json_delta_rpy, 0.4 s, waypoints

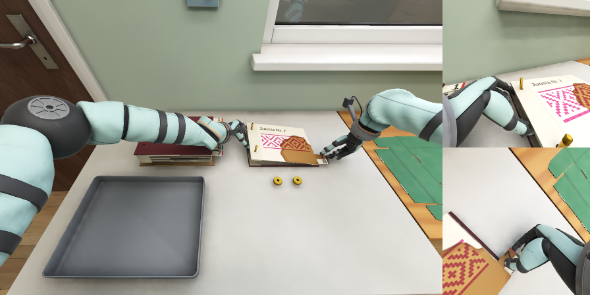R 578 -360 21, 1 67 -74, -1 -74 -67, 11, tips 12 23 105, 13 55 105, 5 37 62. L 657 -112 22, -1 -69 -73, -100 2 0, 48, tips 13 2 105, 13 -81 105, 5 -37 62. Base. Head -2 31. Camera 247 -4 456, 65 -2 -76, -3 -100 1

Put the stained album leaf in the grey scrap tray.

{"right": {"position": {"x": 0.2, "y": 4.5, "z": 3.8}, "rotation": {"roll": 11.5, "pitch": -0.2, "yaw": 0.0}, "grip": 0.14, "thumb": {"thumb_x": 0.0, "thumb_y": -0.5, "thumb_z": 0.3}, "index": {"index_x": -0.3, "index_y": 0.8, "index_z": 0.2}, "middle": {"middle_x": -0.4, "middle_y": 0.0, "middle_z": -0.3}}, "left": {"position": {"x": -0.1, "y": -0.2, "z": -0.1}, "rotation": {"roll": 0.1, "pitch": -0.1, "yaw": 0.0}, "thumb": {"thumb_x": -0.1, "thumb_y": 0.0, "thumb_z": 0.0}, "index": {"index_x": -0.5, "index_y": 0.2, "index_z": 0.1}, "middle": {"middle_x": 0.0, "middle_y": 0.1, "middle_z": -0.6}}, "base": {"forward": -0.1, "left": 0.1, "turn_left": 0.0}}
